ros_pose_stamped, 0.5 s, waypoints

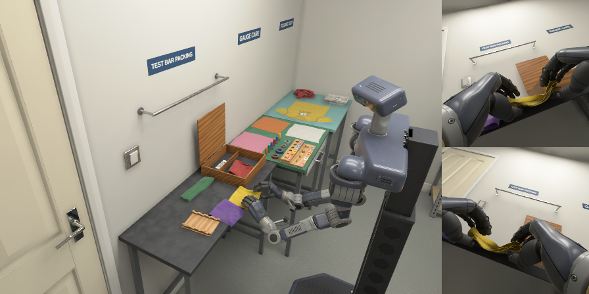R 518 -57 821, 85 46 -27, 30 -1 95, 19, tips 15 30 124, 21 63 126, 4 64 125, -13 61 122, -28 63 109. L 523 32 821, 83 -48 -27, -31 1 -95, 19, tips 15 -28 124, 21 -63 125, 4 -61 125, -13 -61 122, -27 -63 109. Base. Camera 38 1206 1831, 43 -77 -48, -87 -49 1
right_pose: {position: {x: 0.5183, y: -0.0565, z: 0.8212}, orientation: {x: 0.458, y: 0.651, z: 0.543, w: 0.269}}
right_gripper: {position: 0.0191}
right_thumb: {thumb_x: 0.0152, thumb_y: 0.0296, thumb_z: 0.1240}
right_index: {index_x: 0.0208, index_y: 0.0633, index_z: 0.1255}
right_middle: {middle_x: 0.0041, middle_y: 0.0641, middle_z: 0.1253}
right_ring: {ring_x: -0.0126, ring_y: 0.0611, ring_z: 0.1218}
right_little: {little_x: -0.0280, little_y: 0.0630, little_z: 0.1093}
left_pose: {position: {x: 0.5234, y: 0.0321, z: 0.8207}, orientation: {x: -0.448, y: 0.659, z: -0.544, w: 0.261}}
left_gripper: {position: 0.0189}
left_thumb: {thumb_x: 0.0154, thumb_y: -0.0284, thumb_z: 0.1240}
left_index: {index_x: 0.0206, index_y: -0.0632, index_z: 0.1252}
left_middle: {middle_x: 0.0038, middle_y: -0.0613, middle_z: 0.1251}
left_ring: {ring_x: -0.0126, ring_y: -0.0612, ring_z: 0.1216}
left_little: {little_x: -0.0273, little_y: -0.0629, little_z: 0.1091}
base: {forward: 0.0000, left: 0.0000, turn_left: 0.000}

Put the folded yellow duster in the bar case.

right_pose: {position: {x: 0.5158, y: -0.0562, z: 0.8150}, orientation: {x: 0.458, y: 0.651, z: 0.543, w: 0.269}}
right_gripper: {position: 0.0043}
right_thumb: {thumb_x: 0.0153, thumb_y: 0.0345, thumb_z: 0.1249}
right_index: {index_x: 0.0208, index_y: 0.0526, index_z: 0.1255}
right_middle: {middle_x: 0.0041, middle_y: 0.0544, middle_z: 0.1253}
right_ring: {ring_x: -0.0127, ring_y: 0.0511, ring_z: 0.1219}
right_little: {little_x: -0.0271, little_y: 0.0531, little_z: 0.1094}
left_pose: {position: {x: 0.5219, y: 0.0320, z: 0.8145}, orientation: {x: -0.448, y: 0.659, z: -0.544, w: 0.261}}
left_gripper: {position: 0.0026}
left_thumb: {thumb_x: 0.0154, thumb_y: -0.0363, thumb_z: 0.1241}
left_index: {index_x: 0.0206, index_y: -0.0545, index_z: 0.1252}
left_middle: {middle_x: 0.0038, middle_y: -0.0522, middle_z: 0.1252}
left_ring: {ring_x: -0.0126, ring_y: -0.0526, ring_z: 0.1217}
left_little: {little_x: -0.0273, little_y: -0.0542, little_z: 0.1092}
base: {forward: 0.0000, left: 0.0001, turn_left: 0.000}
